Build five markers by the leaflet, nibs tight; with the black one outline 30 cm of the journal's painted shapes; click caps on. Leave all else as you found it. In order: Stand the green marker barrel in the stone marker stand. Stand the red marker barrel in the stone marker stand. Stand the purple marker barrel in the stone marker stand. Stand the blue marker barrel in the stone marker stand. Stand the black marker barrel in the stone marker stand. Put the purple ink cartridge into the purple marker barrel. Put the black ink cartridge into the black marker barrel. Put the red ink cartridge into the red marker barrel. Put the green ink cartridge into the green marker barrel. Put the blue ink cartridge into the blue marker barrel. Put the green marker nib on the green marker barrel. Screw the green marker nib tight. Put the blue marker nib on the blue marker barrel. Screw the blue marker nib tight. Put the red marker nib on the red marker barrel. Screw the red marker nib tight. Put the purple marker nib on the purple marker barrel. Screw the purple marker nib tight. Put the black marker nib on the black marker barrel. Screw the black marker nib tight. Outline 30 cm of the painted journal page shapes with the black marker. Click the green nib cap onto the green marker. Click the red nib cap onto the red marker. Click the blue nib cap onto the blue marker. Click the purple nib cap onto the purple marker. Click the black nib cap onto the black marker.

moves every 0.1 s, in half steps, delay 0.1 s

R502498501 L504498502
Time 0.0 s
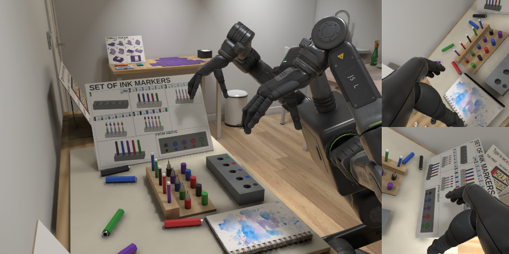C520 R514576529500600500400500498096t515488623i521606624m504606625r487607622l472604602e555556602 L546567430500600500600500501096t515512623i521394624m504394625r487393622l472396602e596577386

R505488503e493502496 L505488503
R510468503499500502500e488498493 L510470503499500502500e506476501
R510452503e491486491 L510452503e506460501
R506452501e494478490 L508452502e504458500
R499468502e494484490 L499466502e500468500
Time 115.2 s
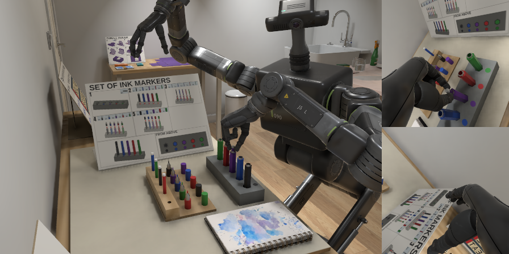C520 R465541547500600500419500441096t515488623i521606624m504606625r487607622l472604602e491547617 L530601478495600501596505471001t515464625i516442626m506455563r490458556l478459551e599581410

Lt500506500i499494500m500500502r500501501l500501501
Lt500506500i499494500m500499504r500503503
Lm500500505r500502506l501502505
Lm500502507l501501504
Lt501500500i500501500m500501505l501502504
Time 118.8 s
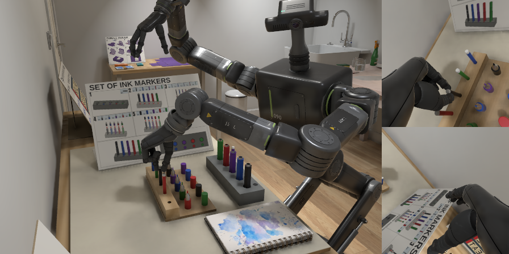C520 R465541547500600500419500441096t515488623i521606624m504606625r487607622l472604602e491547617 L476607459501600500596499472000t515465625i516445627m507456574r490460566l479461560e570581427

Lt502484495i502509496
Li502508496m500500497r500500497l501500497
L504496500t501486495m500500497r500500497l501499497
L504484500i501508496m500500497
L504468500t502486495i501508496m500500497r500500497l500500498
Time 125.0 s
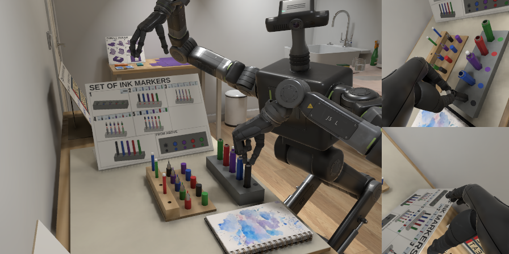C520 R465541547500600500419500441096t515488623i521606624m504606625r487607622l472604602e491547617 L536601456500600500596499471000t516466625i516448626m507455562r490457556l478458551e618583407

Lt500501500i500499500
hold
Lt500501500i499498501
Lt500501500i499496501
Lt500501500i499495501
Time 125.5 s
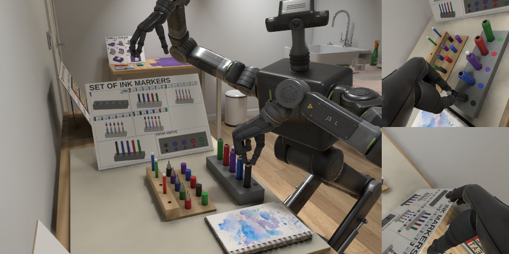C520 R465541547500600500419500441096t515488623i521606624m504606625r487607622l472604602e491547617 L536601456500600500596499471003t516469625i516447626m507455562r490457556l478458551e618583407

Lt500507499i499488499m500501504r500502504l500501503
Lt500506499m500501506r500501504
Lt499503499i499492499m500501504r500502507l501502506
Lt499498500m500501506r500500504l500501503
Lm499500505r500500504l500500503
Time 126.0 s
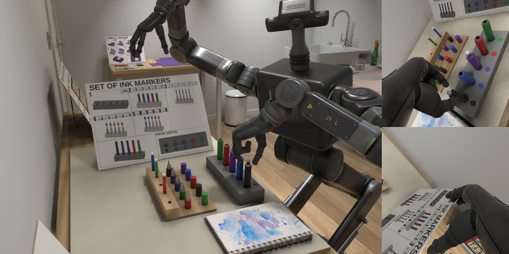C520 R465541547500600500419500441096t515488623i521606624m504606625r487607622l472604602e491547617 L536601456500600500596499471014t515474624i515435625m507456568r490459561l478460555e618583407

L502496501t500498500i500499500m499500505r500500502l500500502
L502486501r500500502
L498472499m500500502r500500502
L480462496l501500501
L455462494r500501501
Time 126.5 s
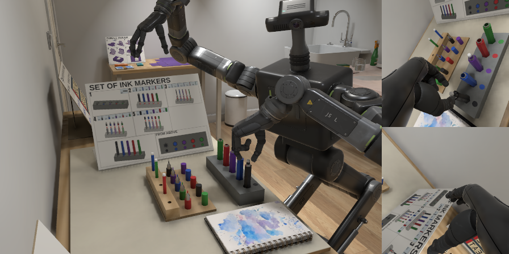C520 R465541547500600500419500441096t515488623i521606624m504606625r487607622l472604602e491547617 L536597456500600500596500471012t515472624i515434626m506457573r490459565l478460558e617582407

L427472492r500501501
L407484490l500501501
L395496488e418490521
L391502486
L391506486
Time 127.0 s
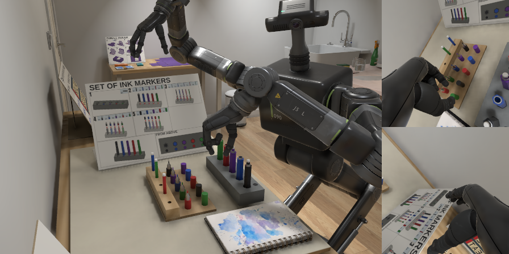C520 R464541547500600500419500441096t515488623i521606624m504606625r487607622l472604602e491547617 L514593453501600500596499471012t515472624i515434626m506457574r490460566l478461559e600579410

L391510486
L394516485
L400522486i500501500
L417524489
L437526490
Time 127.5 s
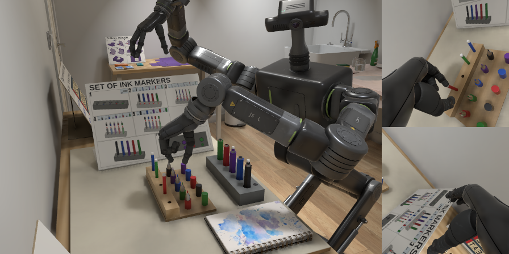C520 R464541547500600500419500441096t515488623i521606624m504606625r487607622l472604602e491547617 L488597450501600500596499471011t515472624i515434626m506457574r490460566l478461559e580578419

L463528493
L484524496
L496514498
hold
hold
